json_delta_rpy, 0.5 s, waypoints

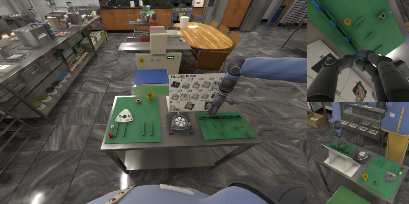R 616 -455 70, -8 3 -100, -74 67 8, 0, tips 0 -10 176, 15 10 178, -15 4 177. Base. Camera 136 -11 720, 68 -2 -73, -3 -100 -1

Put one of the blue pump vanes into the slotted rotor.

{"arm": {"position": {"x": -12.8, "y": 38.1, "z": 44.1}, "rotation": {"roll": 0.2, "pitch": 0.0, "yaw": 7.0}, "thumb": {"thumb_x": 0.0, "thumb_y": 3.4, "thumb_z": -1.8}, "index": {"index_x": 0.0, "index_y": -5.2, "index_z": -1.8}, "middle": {"middle_x": 0.0, "middle_y": -1.2, "middle_z": -0.4}}, "base": {"forward": 0.1, "left": 0.2, "turn_left": 0.0}}
